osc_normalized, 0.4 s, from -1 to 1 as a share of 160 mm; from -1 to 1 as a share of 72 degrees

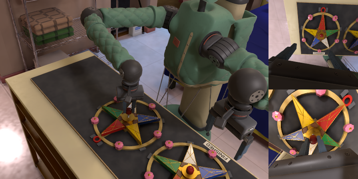R 652 288 90, -1 0 -100, 93 -36 0, 26. L 566 699 277, 0 0 -100, 0 -100 0, 110. Camera 1062 968 842, -42 -66 -63, -87 49 6

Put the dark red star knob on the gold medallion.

[-0.002, 0.007, -0.008, 0.000, 0.000, 0.000, 0.66, -0.005, 0.001, 0.002, 0.000, 0.000, 0.000, -1.00]
